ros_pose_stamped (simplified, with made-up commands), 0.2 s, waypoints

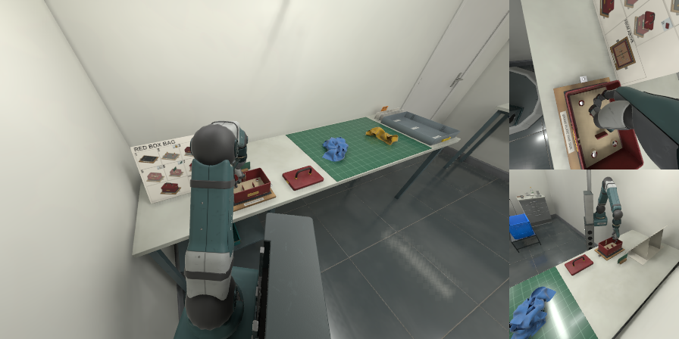R 69 -492 112, -54 27 -80, 71 -36 -60, 0, tips 33 78 95, 28 110 121, 5 41 64. Base. Head -83 41. Camera -50 89 723, 9 -75 -66, -99 -12 0
pose: {position: {x: 0.0693, y: -0.4923, z: 0.1124}, orientation: {x: -0.809, y: -0.496, z: 0.167, w: 0.268}}
gripper: {position: 0.0000}
thumb: {thumb_x: 0.0326, thumb_y: 0.0778, thumb_z: 0.0948}
index: {index_x: 0.0284, index_y: 0.1099, index_z: 0.1212}
middle: {middle_x: 0.0050, middle_y: 0.0406, middle_z: 0.0640}
base: {forward: 0.0000, left: 0.0000, turn_left: 0.000}
head: {pan: -1.448, tilt: 0.719}

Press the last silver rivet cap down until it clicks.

pose: {position: {x: 0.0570, y: -0.4809, z: 0.1124}, orientation: {x: -0.768, y: -0.555, z: 0.185, w: 0.259}}
thumb: {thumb_x: 0.0334, thumb_y: 0.0775, thumb_z: 0.0947}
index: {index_x: 0.0283, index_y: 0.1101, index_z: 0.1212}
middle: {middle_x: 0.0051, middle_y: 0.0406, middle_z: 0.0639}
